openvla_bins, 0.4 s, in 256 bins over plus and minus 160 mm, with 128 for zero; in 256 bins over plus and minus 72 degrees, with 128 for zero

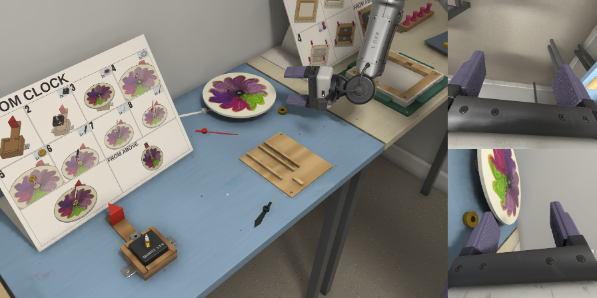R 173 -162 1208, -93 -9 35, -16 -76 -63, 71. L 329 201 571, -1 73 68, -68 -51 54, 94. Base. Camera 798, 1 -73 -68

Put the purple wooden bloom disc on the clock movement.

105 137 150 128 128 128 192 128 128 128 128 128 128 255 128 128 128
